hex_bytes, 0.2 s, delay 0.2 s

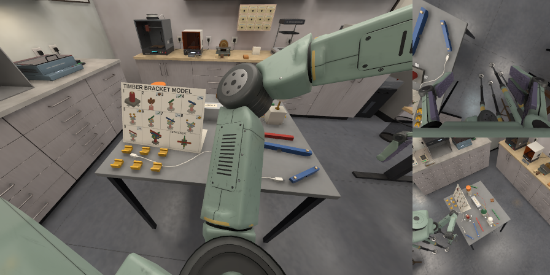R 350 198 108, 3 100 0, 31 -1 -95, 107. Base. Camera 481, 0 67 74, 100 0 0

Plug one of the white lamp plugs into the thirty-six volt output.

78061996F7E78D691196E800800800
